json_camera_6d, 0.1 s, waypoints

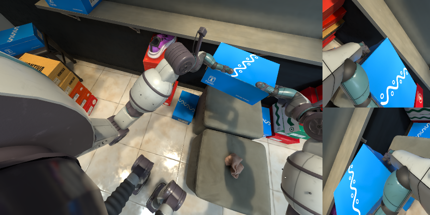R 421 -101 507, -59 -58 57, 74 -9 67, 119, tips 22 -44 130, 30 159 130, 6 161 131. L 276 -188 540, 95 26 19, 2 53 -85, 119, tips 21 44 130, 30 -160 131, 6 -161 131. Base. Head 37 65. Camera 1208, 0 -42 -91
{"right": {"position": [0.421, -0.101, 0.507], "rotation": [0.334, -0.813, -0.478, 0.737, -0.090, 0.669], "gripper": 0.119, "thumb": [0.022, -0.044, 0.130], "index": [0.030, 0.159, 0.130], "middle": [0.006, 0.161, 0.131]}, "left": {"position": [0.276, -0.188, 0.540], "rotation": [0.322, -0.806, -0.497, 0.021, 0.531, -0.847], "gripper": 0.119, "thumb": [0.021, 0.044, 0.130], "index": [0.030, -0.160, 0.131], "middle": [0.006, -0.161, 0.131]}, "base": [0.000, 0.000, 0.000], "head": [0.653, 1.136]}

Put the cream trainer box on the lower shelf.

{"right": {"position": [0.436, -0.148, 0.480], "rotation": [0.317, -0.814, -0.486, 0.669, -0.171, 0.723], "gripper": 0.119, "thumb": [0.022, -0.044, 0.130], "index": [0.031, 0.151, 0.136], "middle": [0.008, 0.131, 0.142]}, "left": {"position": [0.320, -0.206, 0.502], "rotation": [0.318, -0.806, -0.499, -0.082, 0.502, -0.861], "gripper": 0.119, "thumb": [0.021, 0.044, 0.130], "index": [0.029, -0.150, 0.135], "middle": [0.008, -0.132, 0.143]}, "base": [0.000, -0.001, 0.001], "head": [0.653, 1.136]}
